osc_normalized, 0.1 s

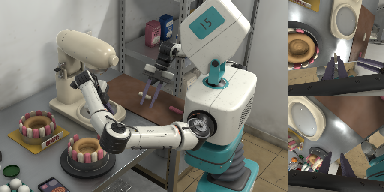R 371 -12 150, 10 52 -85, -93 -25 -26, 33. L 445 175 177, -10 -50 -86, 14 -86 49, 12. Camera -344 1414 1204, 38 -75 -54, -88 -47 3

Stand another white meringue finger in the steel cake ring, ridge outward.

[-0.040, -0.147, -0.035, -0.111, -0.059, 0.162, 0.49, 0.064, 0.046, 0.003, 0.100, 0.042, 0.122, 0.83]
